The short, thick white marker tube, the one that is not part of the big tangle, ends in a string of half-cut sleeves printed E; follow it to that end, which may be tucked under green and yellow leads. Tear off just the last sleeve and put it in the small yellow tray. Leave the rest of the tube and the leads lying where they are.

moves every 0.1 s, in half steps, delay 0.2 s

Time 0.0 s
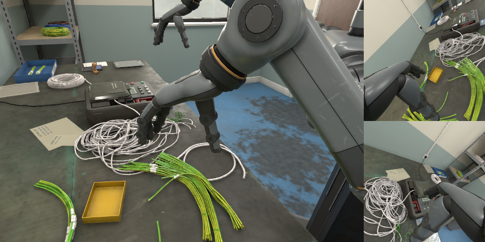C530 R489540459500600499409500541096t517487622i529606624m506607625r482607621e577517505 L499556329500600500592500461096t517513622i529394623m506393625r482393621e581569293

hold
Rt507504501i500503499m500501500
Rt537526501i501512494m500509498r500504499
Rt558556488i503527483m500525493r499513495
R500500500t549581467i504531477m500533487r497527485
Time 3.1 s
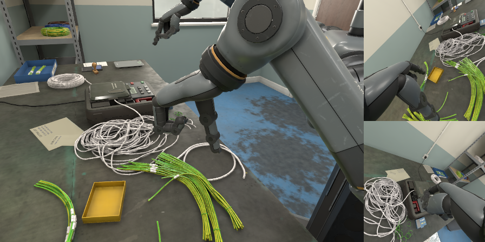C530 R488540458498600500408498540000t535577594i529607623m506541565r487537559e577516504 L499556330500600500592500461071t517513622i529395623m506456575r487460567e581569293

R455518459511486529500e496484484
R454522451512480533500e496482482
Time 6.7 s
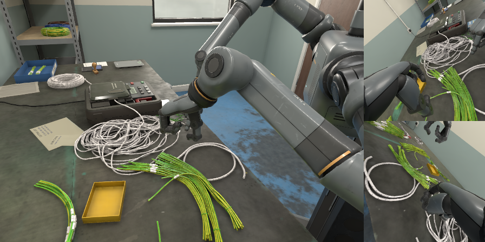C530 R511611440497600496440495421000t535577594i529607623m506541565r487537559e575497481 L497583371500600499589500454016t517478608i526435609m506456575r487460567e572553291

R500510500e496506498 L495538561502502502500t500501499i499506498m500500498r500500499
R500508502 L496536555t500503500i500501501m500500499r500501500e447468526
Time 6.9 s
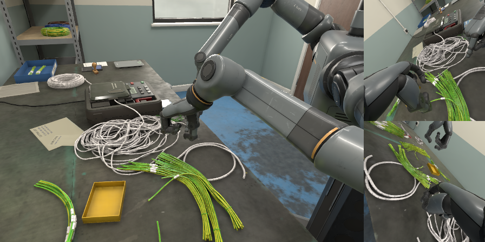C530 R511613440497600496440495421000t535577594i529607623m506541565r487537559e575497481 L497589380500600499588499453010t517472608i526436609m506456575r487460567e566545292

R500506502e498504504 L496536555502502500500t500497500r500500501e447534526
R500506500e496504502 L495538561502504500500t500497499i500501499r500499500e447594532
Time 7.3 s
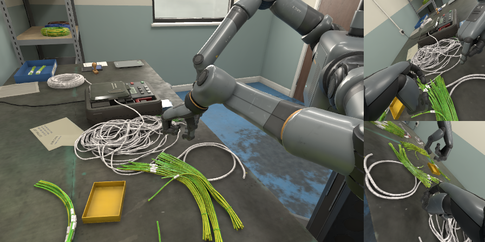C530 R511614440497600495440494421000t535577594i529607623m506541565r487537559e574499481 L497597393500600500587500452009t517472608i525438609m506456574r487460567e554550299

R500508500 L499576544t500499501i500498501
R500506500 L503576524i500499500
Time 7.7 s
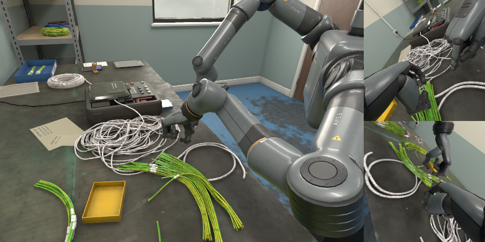C530 R511616440497600495439494421000t535577594i529607623m506541565r487537559e573500482 L496614404501600500586499450007t517471608i525438609m506456575r487459567e549567307

R502504498 L500532500
L500516498
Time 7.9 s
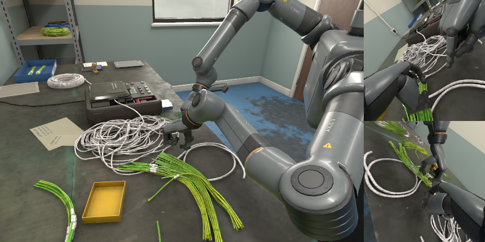C530 R511617440497600495439494421000t535577594i529607623m506541565r487537559e573500482 L496619404501600500586499450007t517470608i525438609m506456575r487459567e550570307

hold
hold
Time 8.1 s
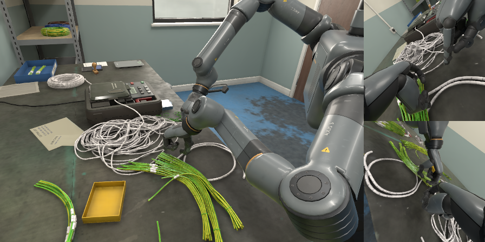C530 R511617440497600495440494421000t535577594i529607623m506541565r487537559e573501482 L496622404500600500586500450007t517470608i525438609m506456575r487459567e551571307

hold
hold
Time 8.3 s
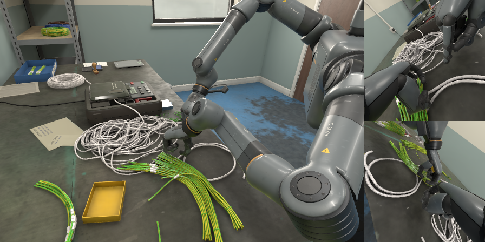C530 R511617440497600495440494421000t535577594i529607623m506541565r487537559e573501482 L496622404500600500586500450007t517470608i525438609m506456575r487459567e551571307

L500508500
L502514498500502502500
L502518498
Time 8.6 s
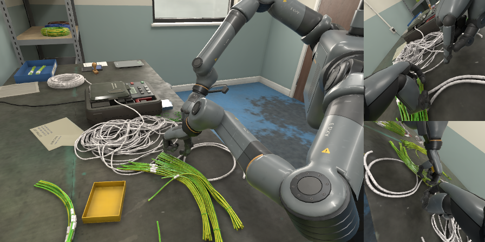C530 R511617440497600495440494421000t535577594i529607623m506541565r487537559e573501482 L496623404500600500586500450007t517470608i525438609m506456575r487459567e551571307

L500518500
L494514505
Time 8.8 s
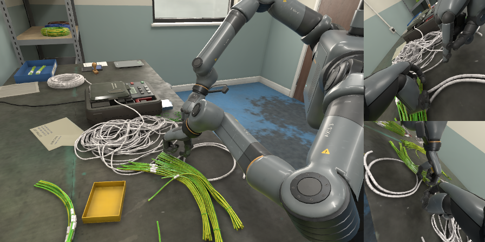C530 R511617440497600495440494421000t535577594i529607623m506541565r487537559e573501482 L496624404499600500586500449007t517470608i525438609m506456575r487459567e552572307

L489508509
L487504512
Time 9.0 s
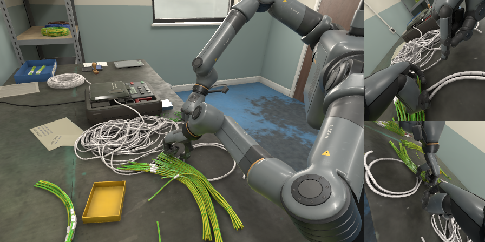C530 R511617440497600495440494421000t535577594i529607623m506541565r487537559e573501482 L496626404500600500586500449007t517470608i525438609m506456575r487459567e552573308

L487504510
L493502505
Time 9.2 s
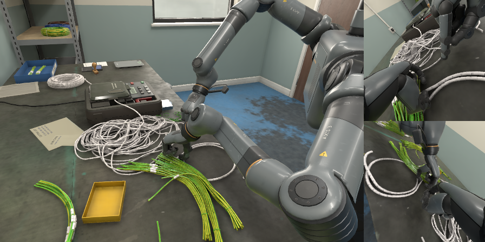C530 R511617440497600495440494421000t535577594i529607623m506541565r487537559e573501482 L495627405500600500586500449007t517470608i525438609m506456575r487459567e551574309

Lt500498499
hold
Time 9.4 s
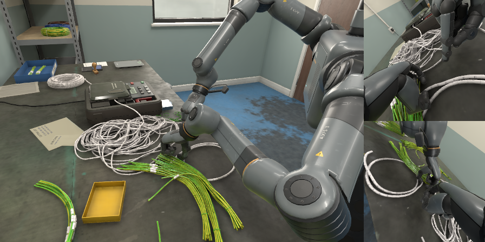C530 R511617440497600495440494421000t535577594i529607623m506541565r487537559e573501482 L494627406500600500586500449009t517472608i525438609m506456575r487459567e550575310

hold
Lt501497499
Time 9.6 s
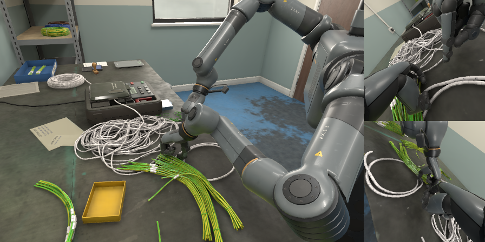C530 R511617440497600495440494421000t535577594i529607623m506541565r487537559e573501482 L493627406500600500586500449008t517472608i525438609m506456575r487459567e550575310

Lt501496499
hold
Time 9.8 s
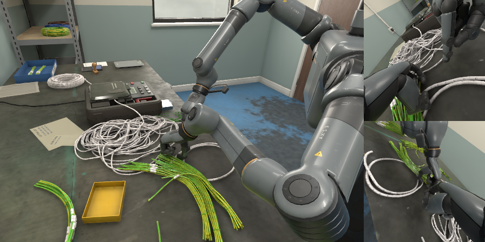C530 R511617440497600495440494421000t535577594i529607623m506541565r487537559e573501482 L493627406500600500586500449008t517472608i525438609m506456575r487459567e550575310

hold
Lt501496499
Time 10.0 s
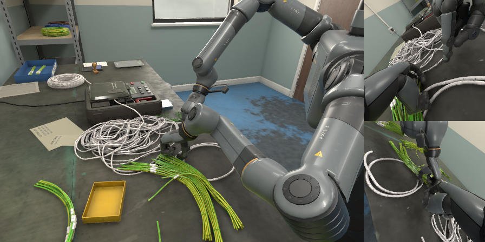C530 R511617440497600495440494421000t535577594i529607623m506541565r487537559e573501482 L493627406500600500586500449008t517471608i525438609m506456575r487459567e550575310

hold
hold
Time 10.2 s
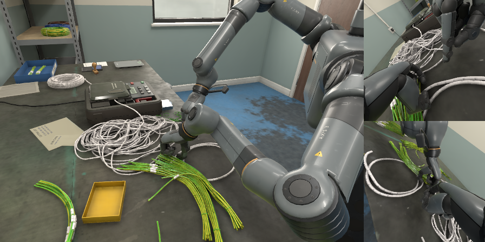C530 R511617440497600495440494421000t535577594i529607623m506541565r487537559e573501482 L493627406500600500586500449007t517471608i525438609m506456575r487459567e550575310

hold
hold
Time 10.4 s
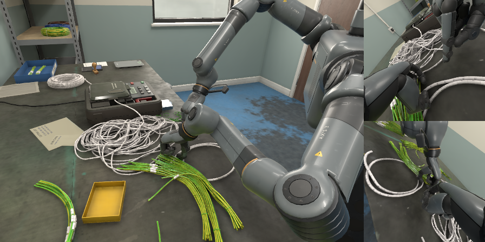C530 R511617440497600495440494421000t535577594i529607623m506541565r487537559e573501482 L493627406500600500586500449007t517470608i525438609m506456575r487459567e550575310

hold
hold
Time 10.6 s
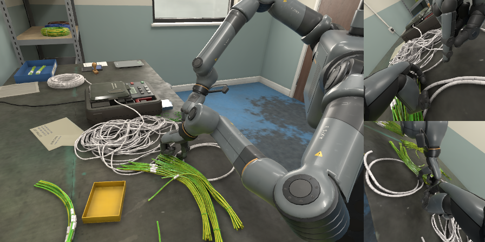C530 R511617440497600495440494421000t535577594i529607623m506541565r487537559e573501482 L493627406500600500586500449007t517470608i525438609m506456575r487459567e550575310

Li500502500
Lt500496500i499505500
L498502502
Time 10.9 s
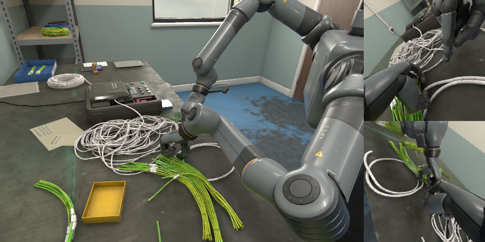C530 R511617440497600495440494421000t535577594i529607623m506541565r487537559e573501482 L493627406500600500586500449006t517470608i525438609m506456575r487459567e550575310

Lt500501500i499505500
Li499505500
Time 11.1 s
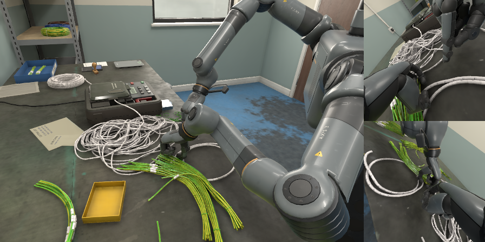C530 R511617440497600495440494421000t535577594i529607623m506541565r487537559e573501482 L493627406500600500586500449004t517469608i525442609m506456575r487459567e550575310

Li500505500
Li500505500
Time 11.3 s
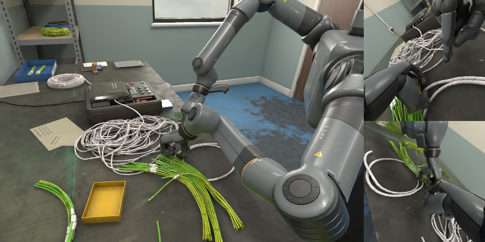C530 R511617440497600495440494421000t535577594i529607623m506541565r487537559e573501482 L493627406500600500586500449004t517470608i525444609m506456575r487459567e550575310

Li500505500
Li500505499
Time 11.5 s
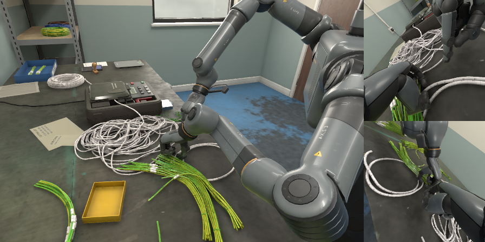C530 R511617440497600495440494421000t535577594i529607623m506541565r487537559e573501482 L493627406500600500586500449003t517471608i524447609m506456575r487459567e550575310

Lt501498500i500501500
Lt501494499i500502499m500500498r500500499
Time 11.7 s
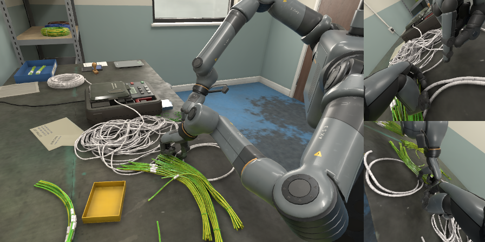C530 R511617440497600495440494421000t535577594i529607623m506541565r487537559e573501482 L493627406500600500586500449001t517471608i524450609m506456575r487459567e550575310

Lt501493498i500502498m500500497r500500497
L500502500t501493498i500503498m500500497
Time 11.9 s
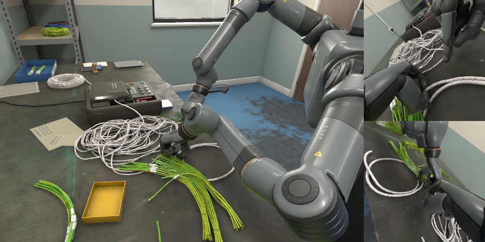C530 R511617440497600495440494421000t535577594i529607623m506541565r487537559e573501482 L493627406500600500586500449000t517470608i524451609m506456575r487459567e550575310

Lm500500497r500500497
Lm500500497r500500497
